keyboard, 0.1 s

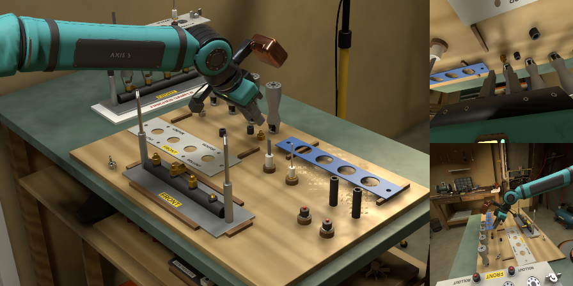R 53 673 1330, 42 84 33, -62 0 78, 26. Camera 1608, -2 48 87, 100 5 0

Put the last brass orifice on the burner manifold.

> d1 f5 w3 i1
